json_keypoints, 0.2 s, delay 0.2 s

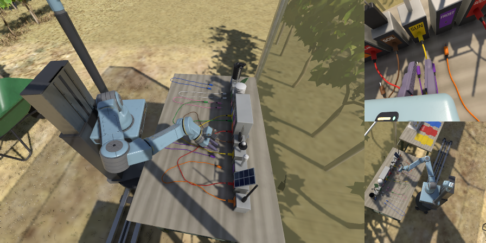R 613 -227 80, 73 -26 -63, -34 -94 0, 19. Camera 492 -643 812, -4 63 -77, 100 0 -6
{"arm": {"points": [525.5, -195.7, 156.5, 619.2, -209.1, 80.4, 606.2, -245.4, 80.5]}}

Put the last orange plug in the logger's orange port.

{"arm": {"points": [496.6, -246.5, 134.9, 589.2, -267.0, 58.8, 573.5, -302.1, 58.9]}}
